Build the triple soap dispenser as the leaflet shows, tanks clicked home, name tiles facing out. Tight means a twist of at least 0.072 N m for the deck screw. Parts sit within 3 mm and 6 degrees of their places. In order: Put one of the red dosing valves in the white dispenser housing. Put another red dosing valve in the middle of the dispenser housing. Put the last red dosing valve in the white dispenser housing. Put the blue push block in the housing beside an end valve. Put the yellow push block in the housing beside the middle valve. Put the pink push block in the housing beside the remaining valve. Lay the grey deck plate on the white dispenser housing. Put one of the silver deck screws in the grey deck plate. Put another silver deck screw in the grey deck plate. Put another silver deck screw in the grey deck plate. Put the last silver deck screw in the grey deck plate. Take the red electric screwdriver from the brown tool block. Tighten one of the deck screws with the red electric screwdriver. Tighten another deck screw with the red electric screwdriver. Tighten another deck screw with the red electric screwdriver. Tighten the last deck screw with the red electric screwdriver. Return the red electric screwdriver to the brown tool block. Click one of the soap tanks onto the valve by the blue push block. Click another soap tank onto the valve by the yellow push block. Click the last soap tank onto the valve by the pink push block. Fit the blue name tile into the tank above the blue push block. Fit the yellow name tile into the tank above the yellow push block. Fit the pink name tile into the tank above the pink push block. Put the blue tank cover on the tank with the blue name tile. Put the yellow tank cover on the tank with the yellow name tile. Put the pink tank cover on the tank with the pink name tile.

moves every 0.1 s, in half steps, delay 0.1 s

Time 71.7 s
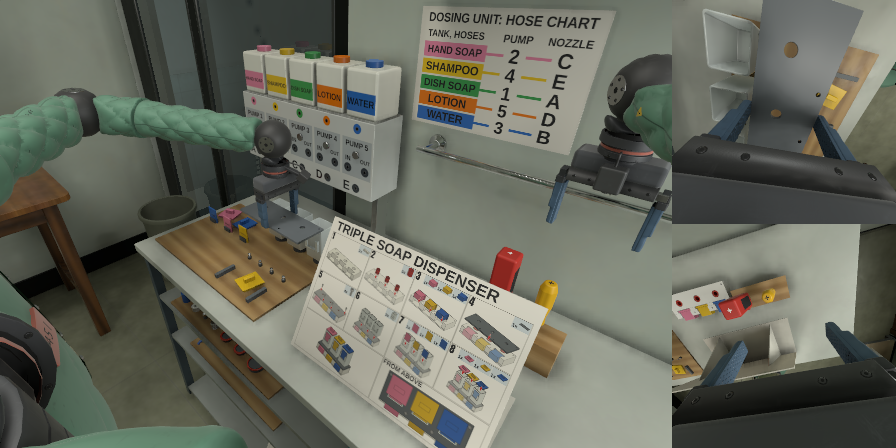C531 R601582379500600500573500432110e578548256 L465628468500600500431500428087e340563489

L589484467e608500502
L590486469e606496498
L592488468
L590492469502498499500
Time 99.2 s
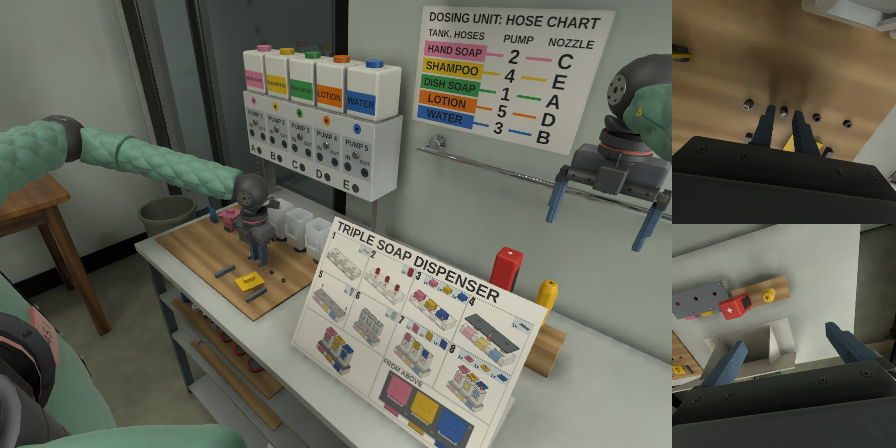C531 R601582379500600500573500432110e578547256 L446661466500600500573500432025e324578484

hold
hold
L499496498
L499480498
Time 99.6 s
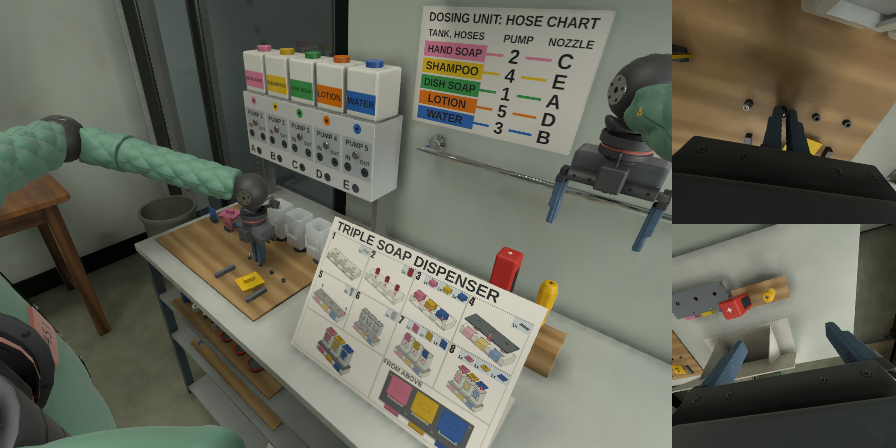C531 R601582379500600500573500432110e578547256 L446661466500600500573500432008e324578484

L502460499
L517440493e527482508
L536426487e546474513
L564422479
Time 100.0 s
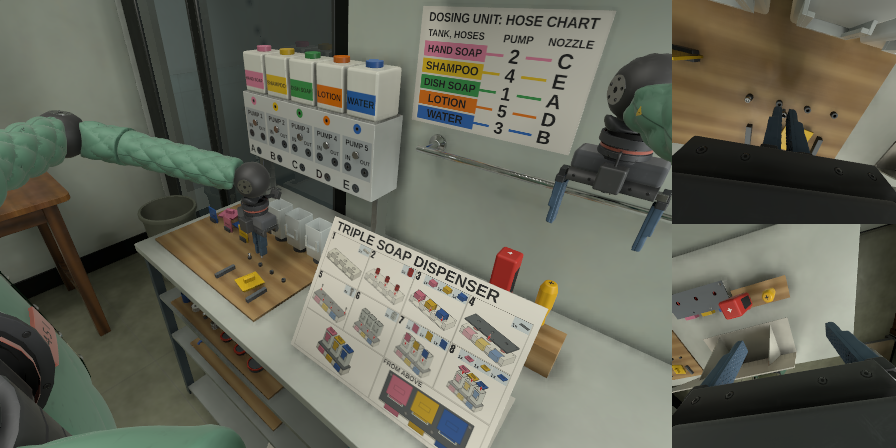C531 R600582379500600500573500432110e578547256 L449651465500600500573500432008e325575485

L589424471
L601434472
L609438474
L612444475e626484506
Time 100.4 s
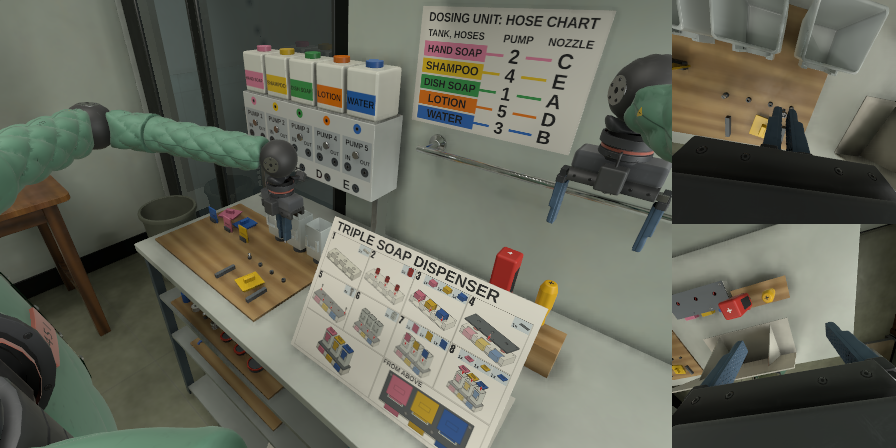C531 R601582379500600500573500432110e578548256 L469636460500600500573500432008e343571488

L615450480502500499500e630482499
L615460485e630488492
L616470486e625498486
L618482486e625502479
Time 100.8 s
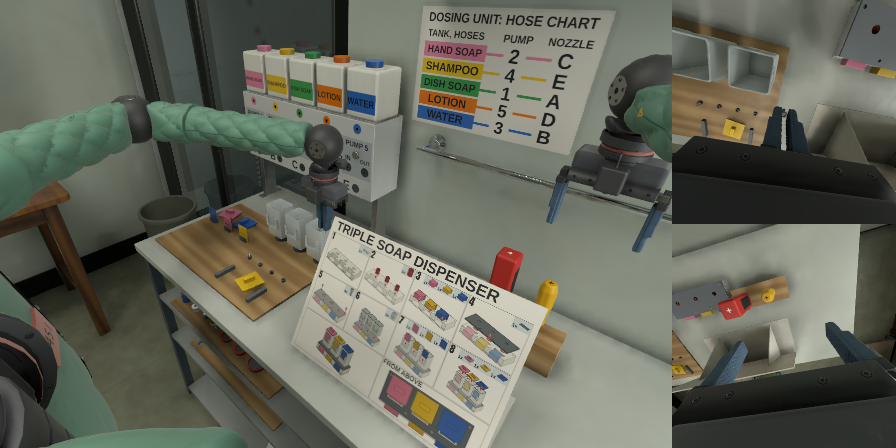C531 R601582379500600500573500432110e578548256 L495627456499600500573500432008e370567489

L620500482e632510471
L614524478e625518465
L608544472
L597562469
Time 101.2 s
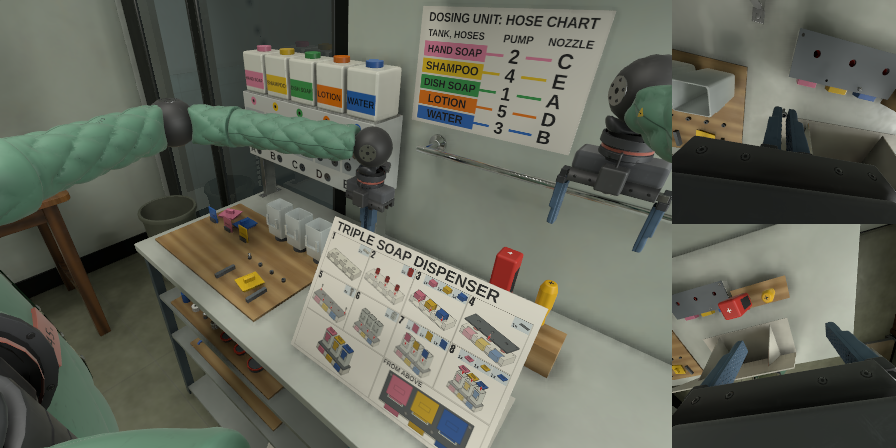C531 R601582379500600500573500432110e578547256 L522629452499600500573500432008e396567483

L580572472
L563574477
L540566485e553540468
L521550493
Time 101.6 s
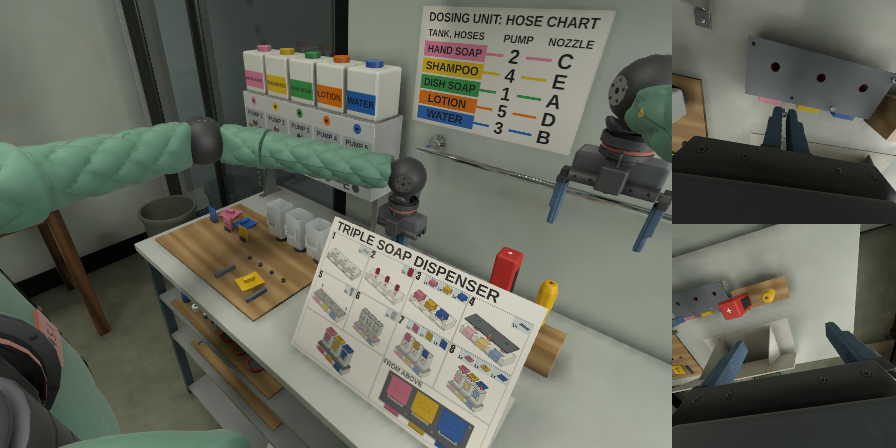C531 R601582379500600500573500432110e578547256 L539644446499600500573500432008e415576475

L505532497
hold
L496502500
hold
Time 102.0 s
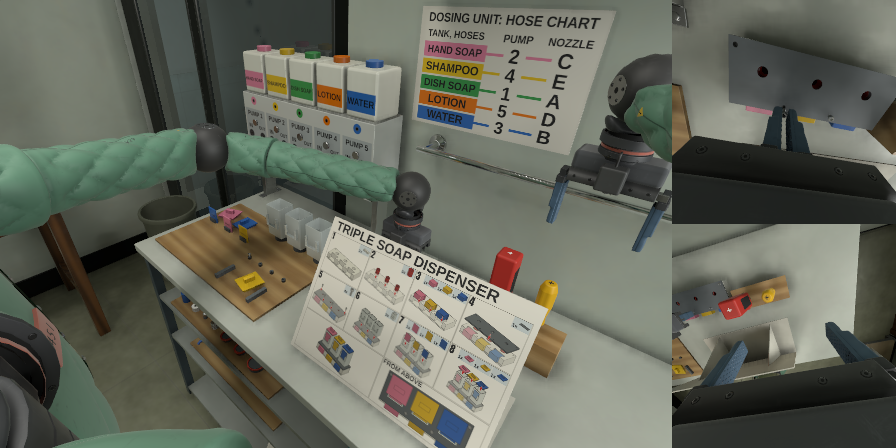C531 R601582379500600500573500432110e578547256 L541651445500600500573500432008e418579473

hold
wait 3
L496496502
hold
L496496500
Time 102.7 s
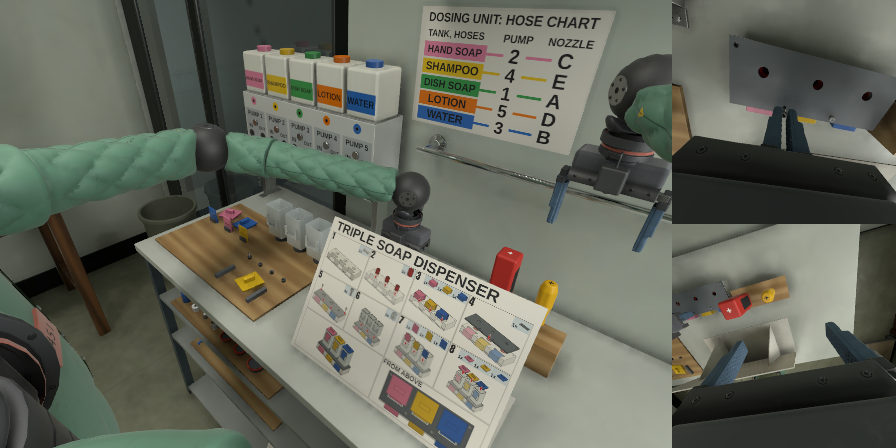C531 R601582379500600500573500432110e578547256 L541651445500600500573500432008e418579473

hold
hold
L497500499
L499504498500498500500
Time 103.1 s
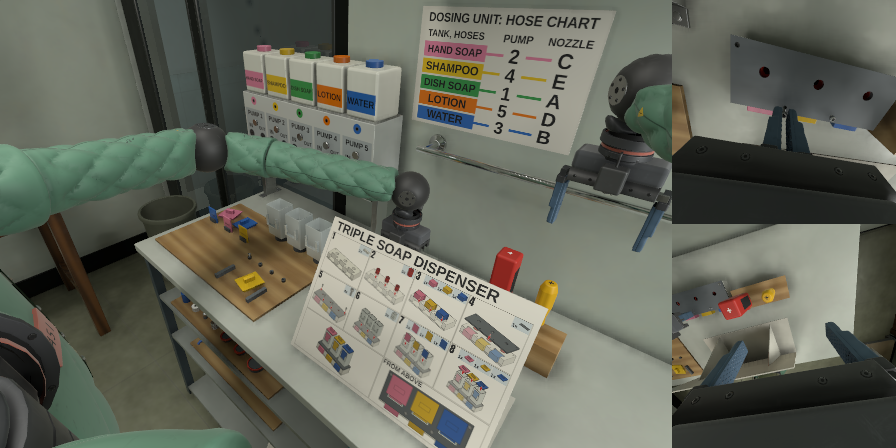C531 R601582379500600500573500432110e578547256 L541651445500600500573500432008e418579473

L499504498
L499504498
L497504499
L497504499
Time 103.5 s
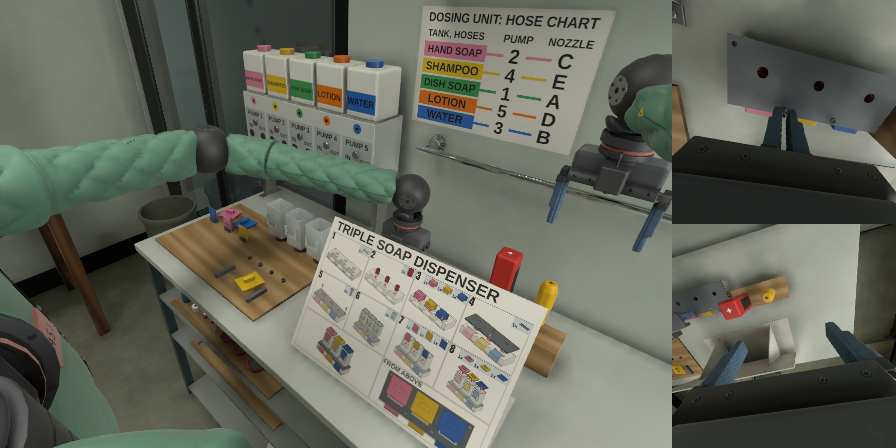C531 R601582379500600500573500432110e578547256 L541652445500600500574500432008e418580473

L497504499
L497506499
L498506501
L498504501
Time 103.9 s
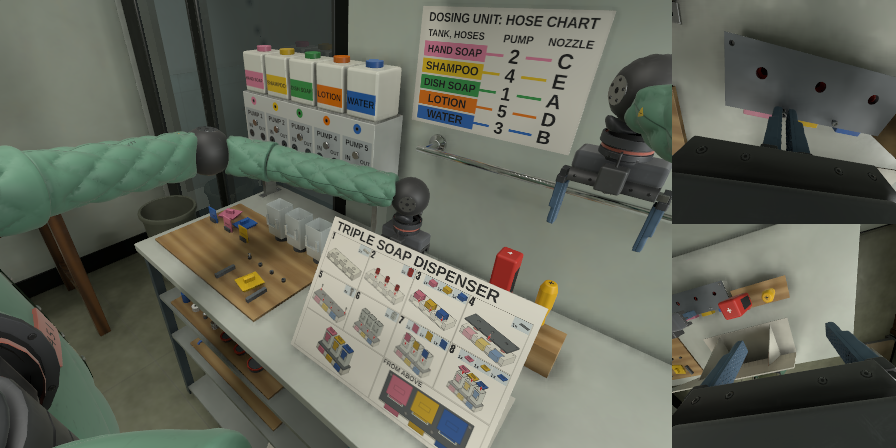C531 R601582379500600500573500432110e578547256 L541654445500600500574500432008e418581472

L497502499
hold
hold
L497498499500500500511
hold
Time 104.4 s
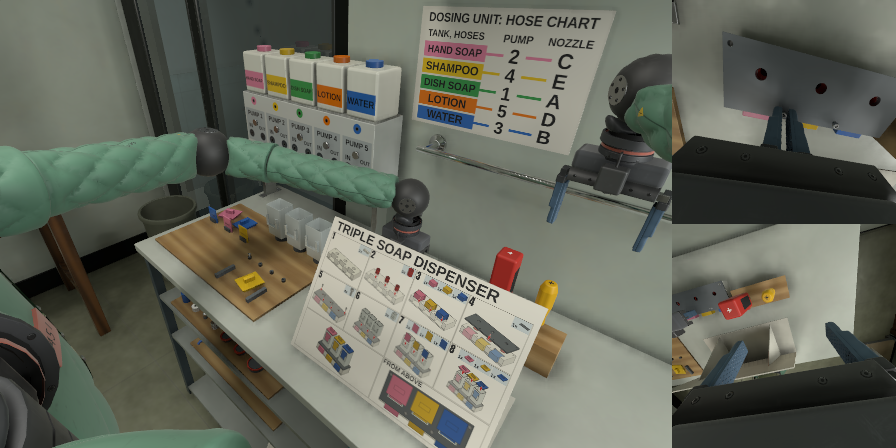C531 R601582379500600500573500432110e578547256 L541655445500600500574500432008e418582472

hold
hold
L496486500
L496466500
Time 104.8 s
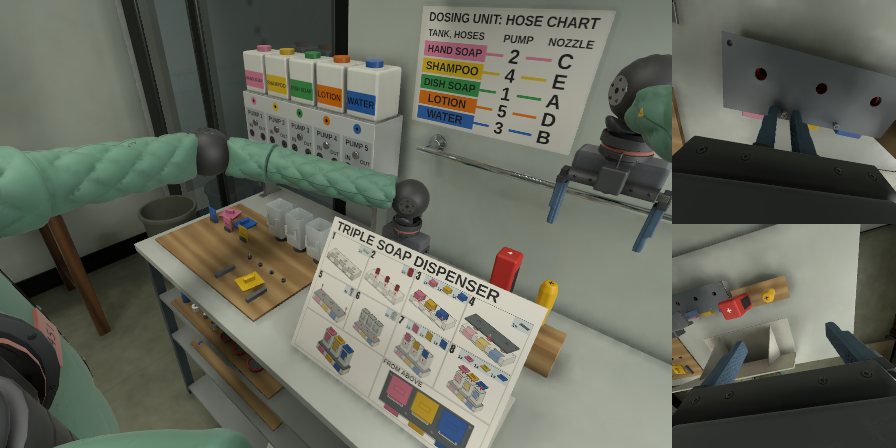C531 R601582379500600500573500432110e578547256 L541655445500600500574500432019e418582472

L482442508e497474506
L455422518502500499500e470462521
L430412530e442460532
L412418535501500497500
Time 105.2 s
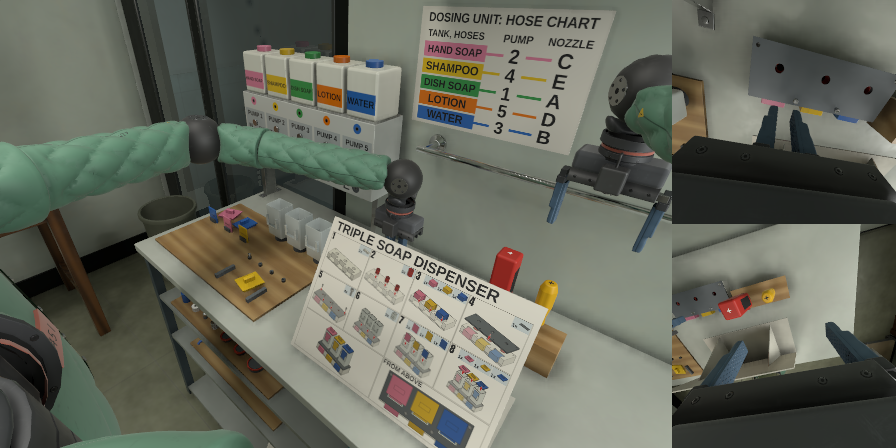C531 R601582379500600500573500432110e578547256 L535642448501600501574500432019e413575476

L397422541503500496500
L391436539503500496500
L383450540504500498503e393480529
L376472536505500497500e384484525
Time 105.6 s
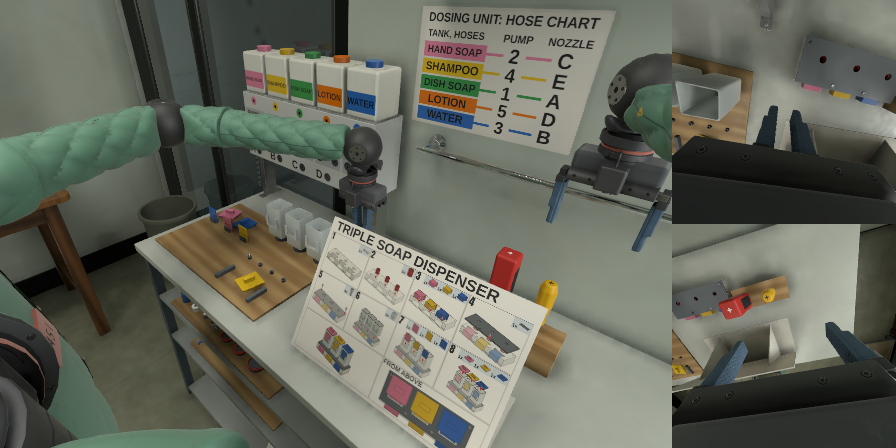C531 R601582379500600500573500432110e578547256 L513627456504600503574499432019e391568485

L371496532504500495500e378496519
L372522525504500495500
L375536521507500496500
L376548520507500496500
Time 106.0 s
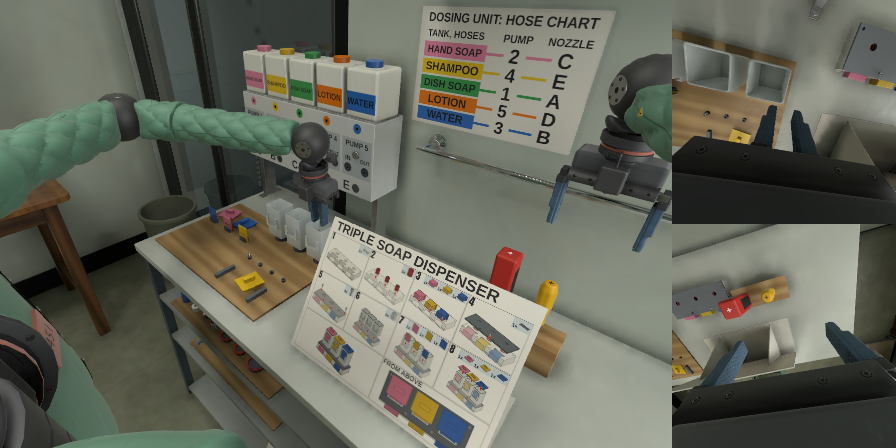C531 R601582379500600500573500432110e578548255 L485628463508599508573500432022e362566489

L379550521504500495500
L380546523504500495500e378514485
L380544527506500494503e383508478
L381542533504500495500e382508472
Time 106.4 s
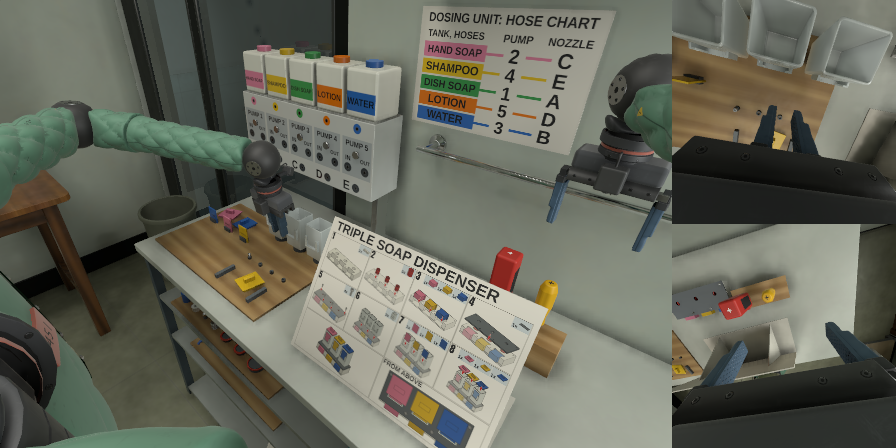C531 R601582379500600500573500432110e578548255 L459639468512599512573500432022e333570487

L397544532504500498500e398510472
L420548526504500498500
L450546516
L477536508502500499500
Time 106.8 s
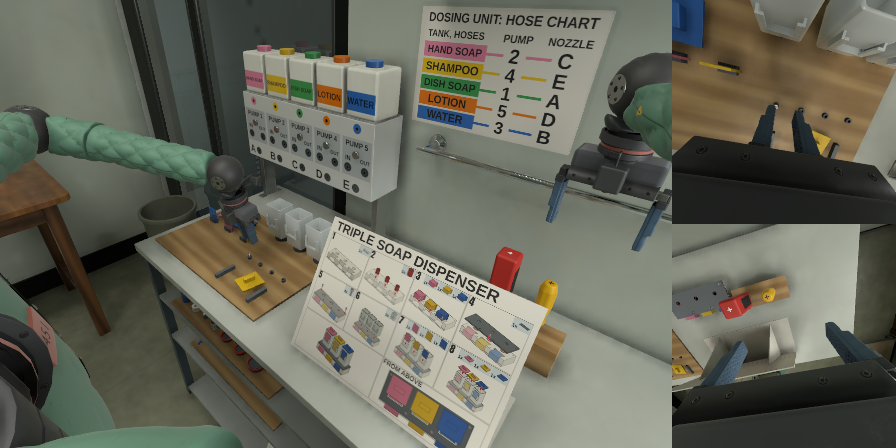C531 R600582379500600500573500432110e578547256 L438649474514598515573500432025e309571481

L492522502
hold
L499498498
hold
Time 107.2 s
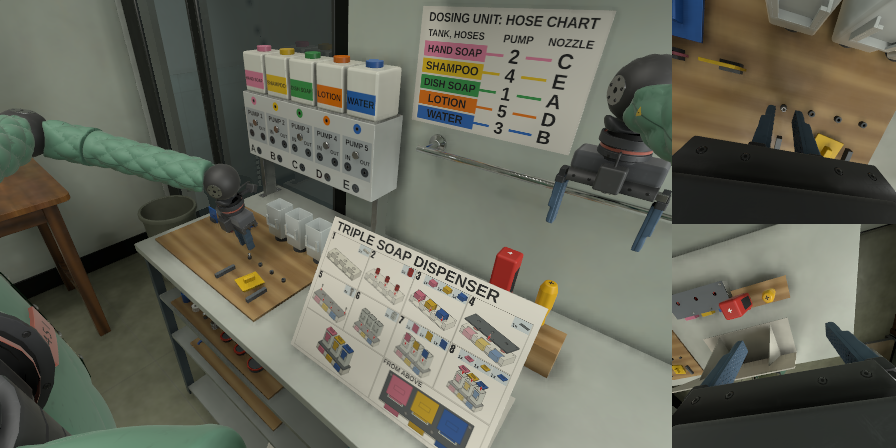C531 R601582379500600500573500432110e578547256 L437654475514598515573500432025e306573479

hold
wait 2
L501498497
hold
hold
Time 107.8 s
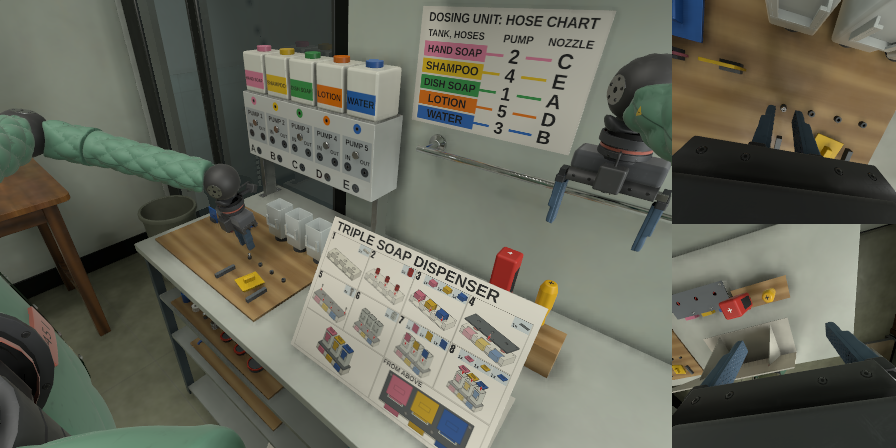C531 R601582379500600500573500432110e578547256 L437654475514598515573500432025e306573479

hold
L499514498
L499530498
L499532498
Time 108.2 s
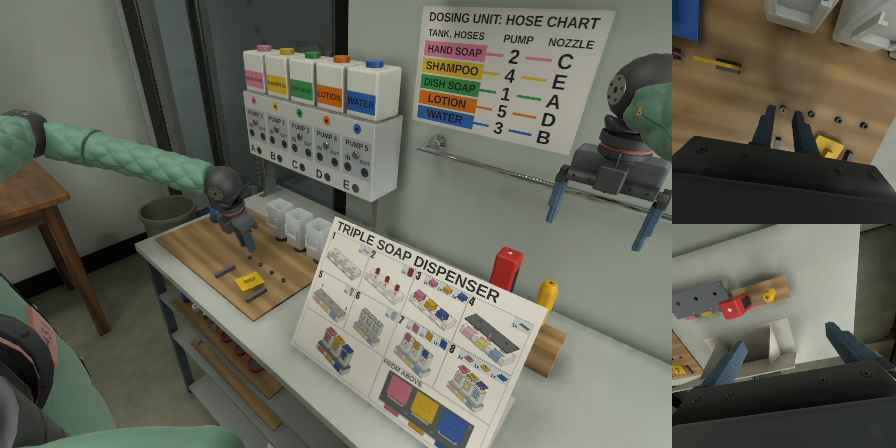C531 R600582379500600500573500432110e578547256 L437656475514598516573500432025e306574479

L499526498
L499514498
L499502498500500500475
hold
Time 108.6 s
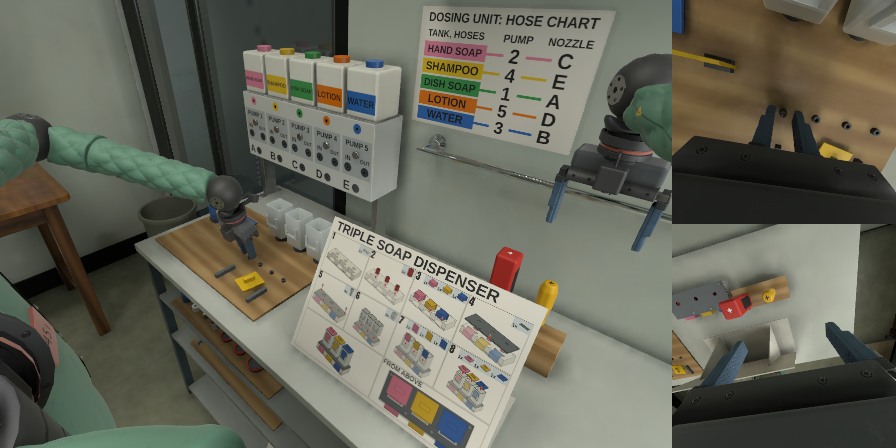C531 R601582379500600500573500432110e578547256 L437661475514598515573500432025e307576480

hold
hold
L499494498
L499478498
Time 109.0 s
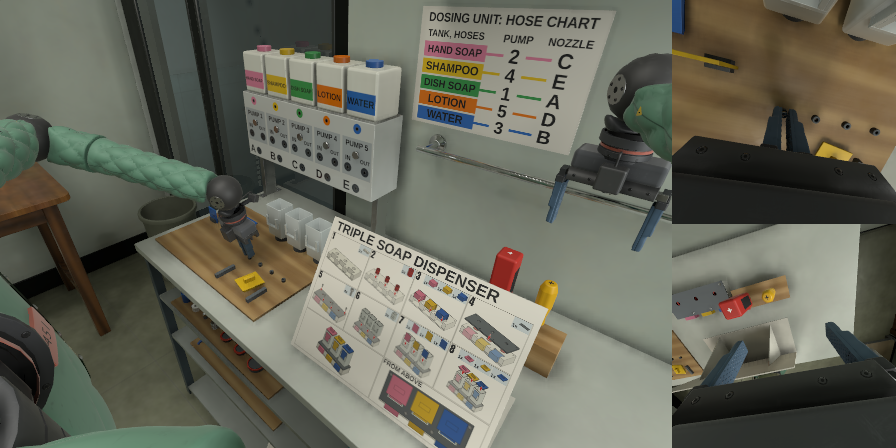C531 R601582379500600500573500432110e578547256 L437661475514598515573500432008e307576480

L504460498e510486506
L523442492500496500500e530484513
L550430484500494500500e560488522
L581436473500490500500e594496530
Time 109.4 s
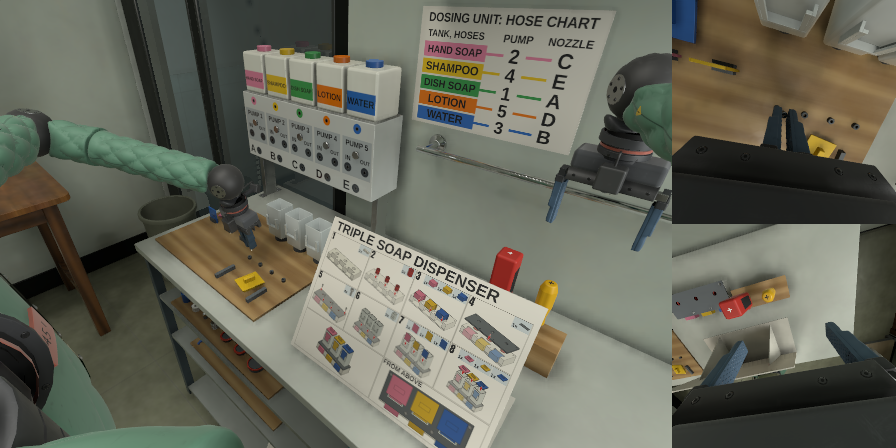C531 R600582379500600500573500432110e578547256 L441651474514598516575500434008e309573480

L605444467500486500500e624498534
L618442465500484500500e641496532
L612442468500482500500e634494524
L606430473502476499500e637486516
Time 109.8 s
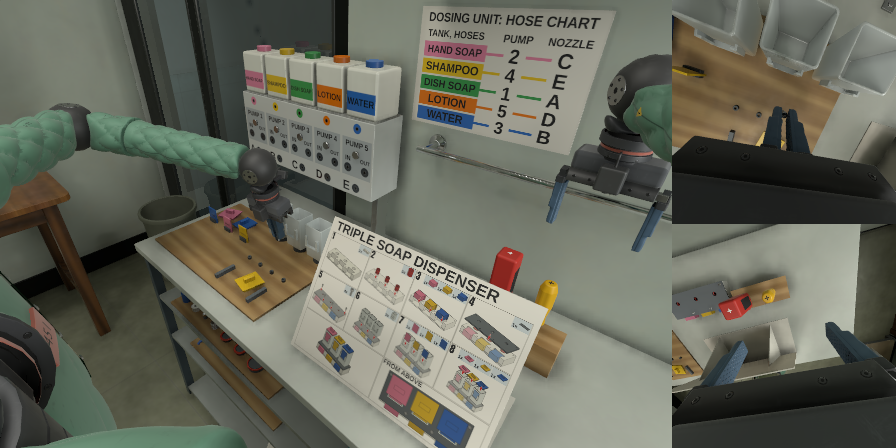C531 R601582379500600500573500432110e578548256 L464639467512598517581500442008e331571487

L598428478502472499500e628480509
L598442487500472500500
L608460498500474500500
L616492507500478500500
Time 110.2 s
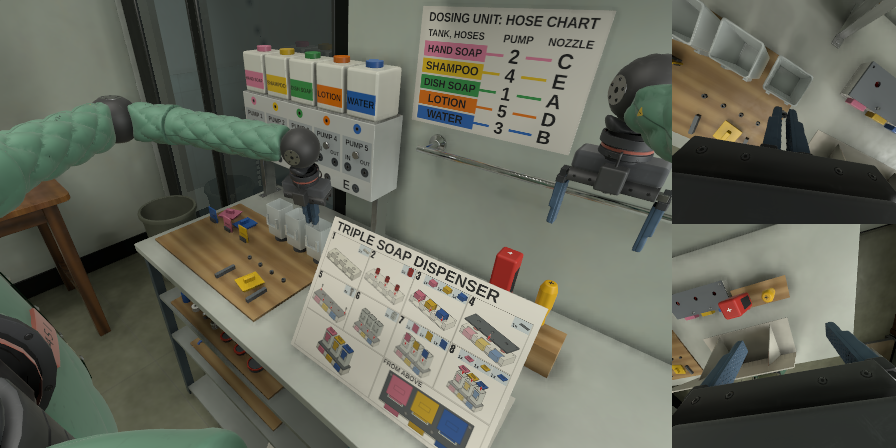C531 R601582379500600500573500432110e578548256 L487626463508598519592501460008e359567489

L621520513501482497500
L621538516501486497500e628522475
L614546517501490497500
L612554516501492497500
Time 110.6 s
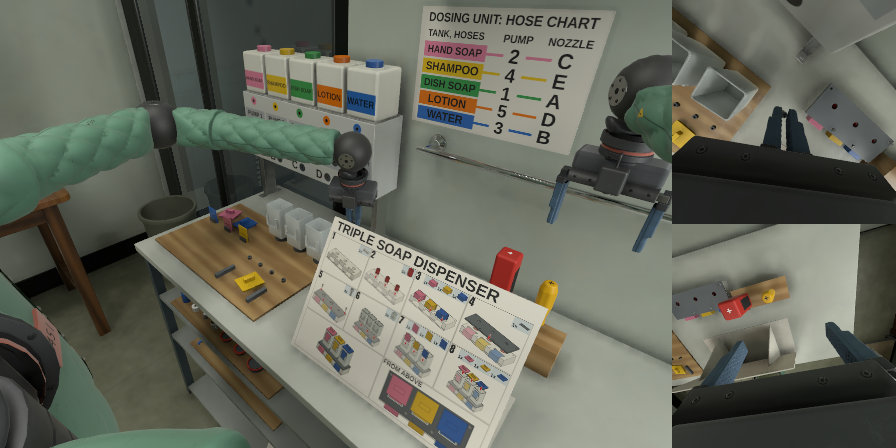C531 R601582379500600500573500432110e578548256 L515631466505598519596501472008e385569486

L603562517502494499500
L584564515504494498500
L563560511e572534465
L533546507501498497500
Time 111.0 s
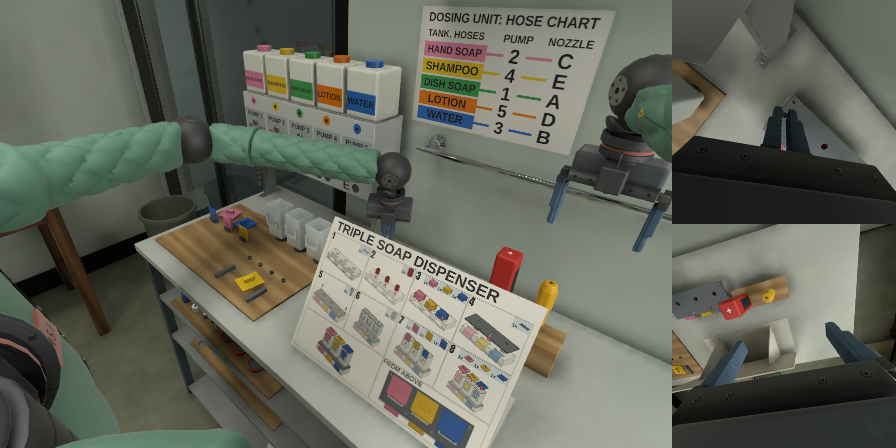C531 R601582379500600500573500432110e578547256 L536645469504598520598501478008e407577478

L512530505
L500516504
hold
hold
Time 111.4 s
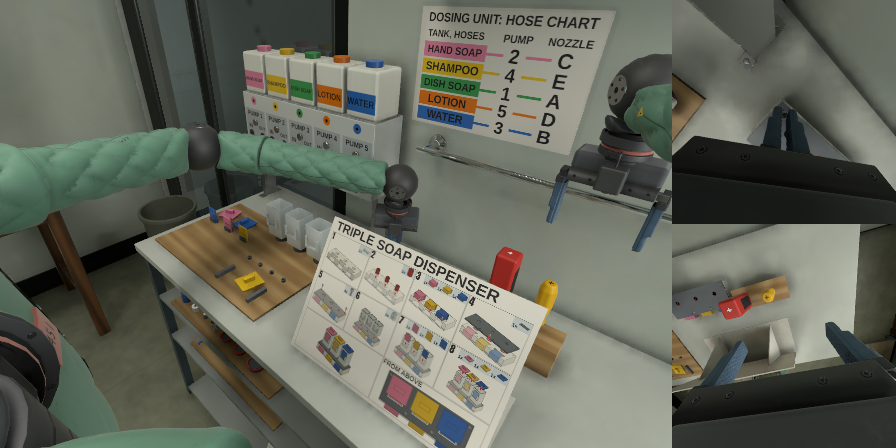C531 R601582379500600500573500432110e578547255 L540651470505598520598500478008e412580476

hold
hold
hold
L494496501
hold
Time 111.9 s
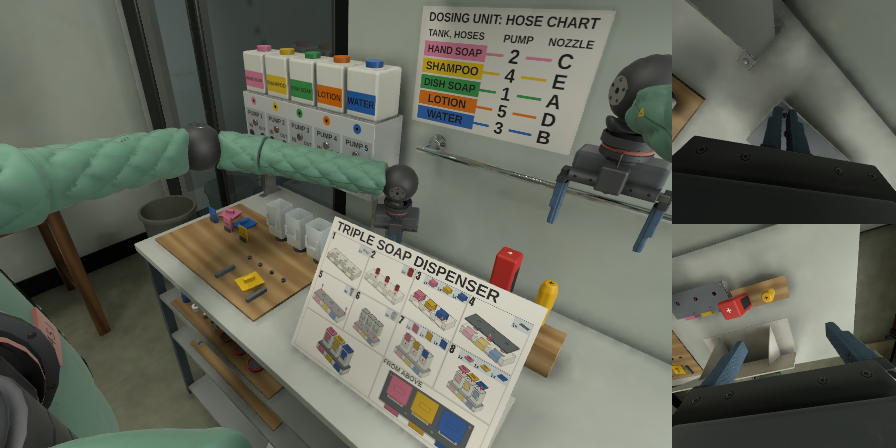C531 R601582379500600500573500432110e578547255 L540651470505598520598500478008e412580476

hold
L497498499
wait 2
L496500500
L496504500
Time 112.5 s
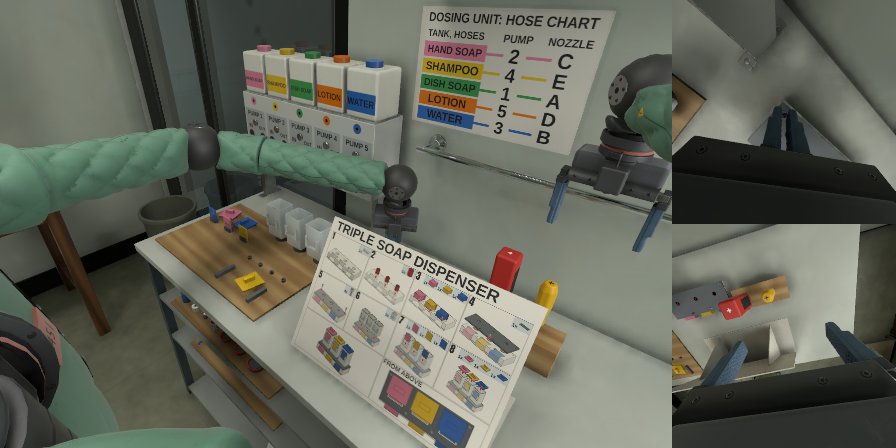C531 R601582379500600500573500432110e578547255 L539651470505598520598500478008e411580476

L496506500
L497504499
L497502499
L497502499
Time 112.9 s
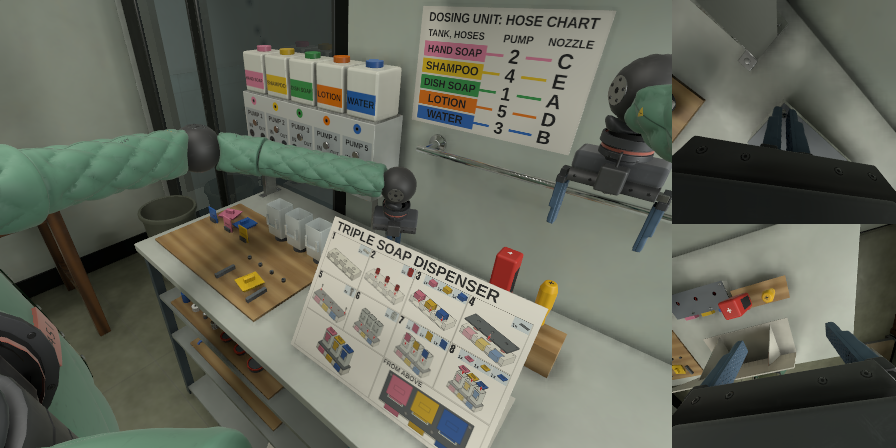C531 R601582379500600500573500432110e578547255 L539653470505598520598500478008e411581476

L497496499
hold
hold
hold
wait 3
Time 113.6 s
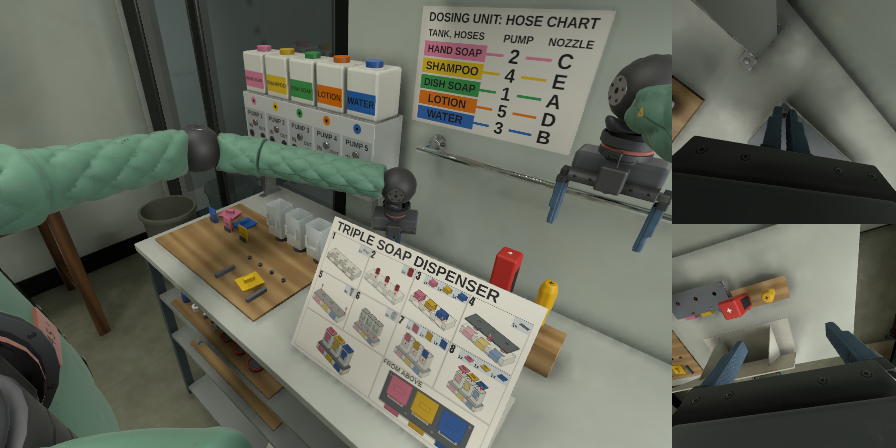C531 R601582379500600500573500432110e578547255 L539653470505598520598500478008e411581476

hold
L498496501
L498498501
L497502499
L497506499
L497506499
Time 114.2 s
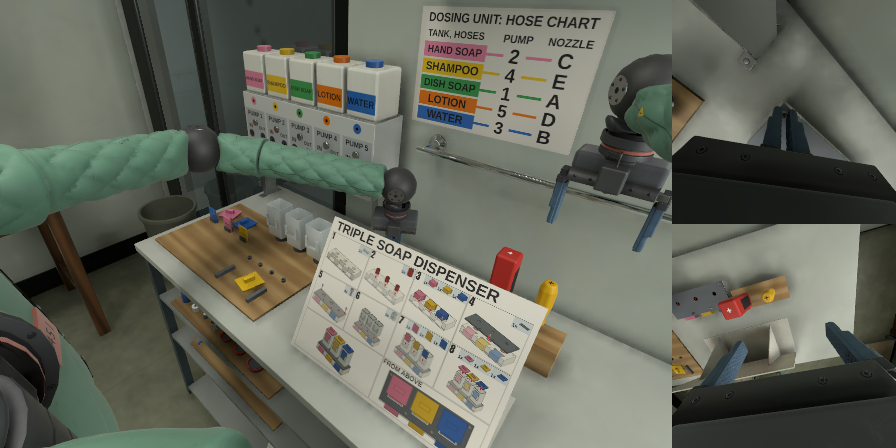C531 R601582379500600500573500432110e578547255 L539653470505598520598500478008e411581476

L497506499
L497504499
L497496499
hold
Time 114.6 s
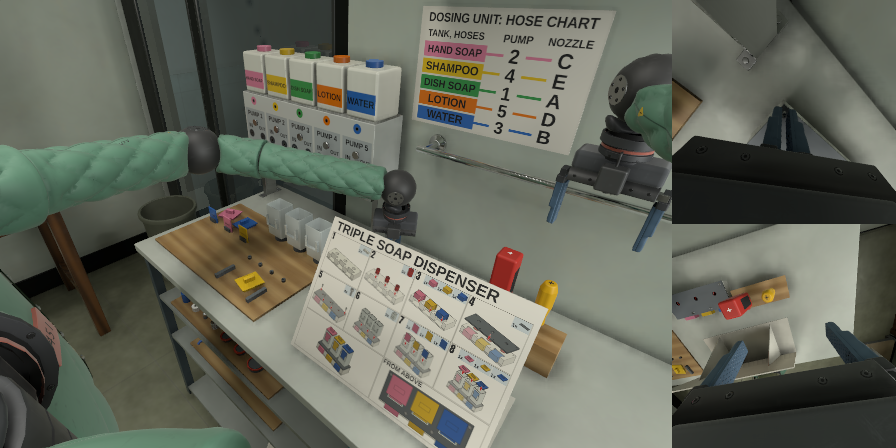C531 R601582379500600500573500432110e578547255 L539654470505598521598500478008e411582476

hold
hold
hold
hold
L497494499
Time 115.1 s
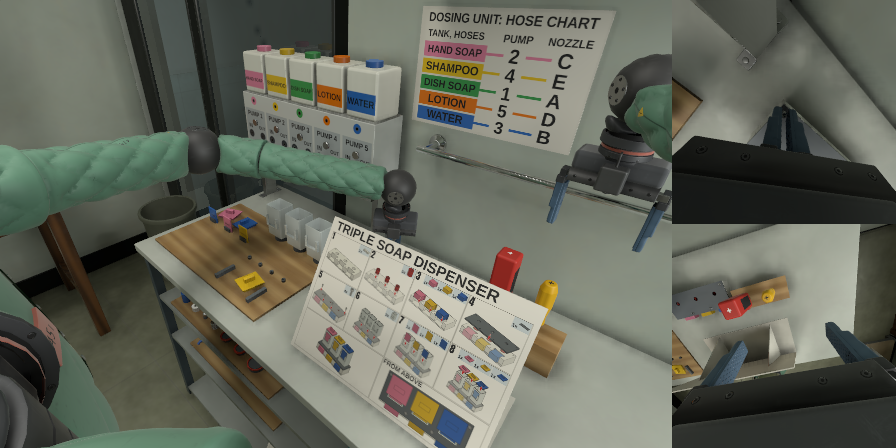C531 R601582379500600500573500432110e578547255 L539654470505598520598500478008e411582476

L497490499
L499488498
L499488498500498500500
hold
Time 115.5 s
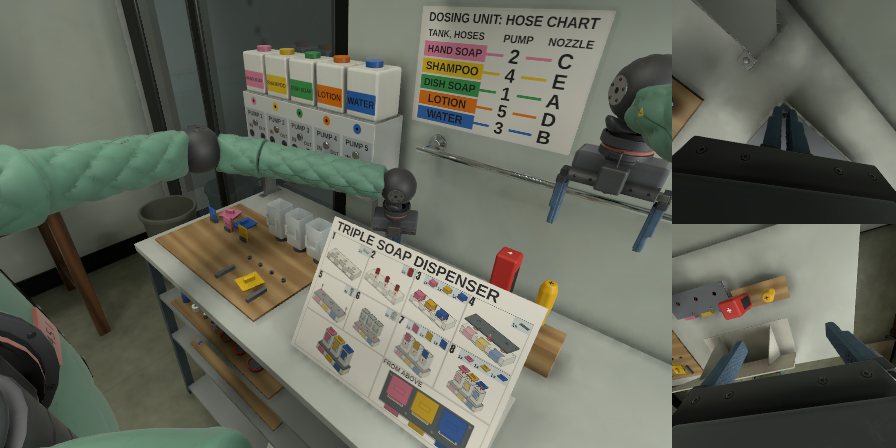C531 R601582379500600500573500432110e578547255 L539653470505598520598500478008e411582476

L497498499
L497504499
L497506499
L497506499
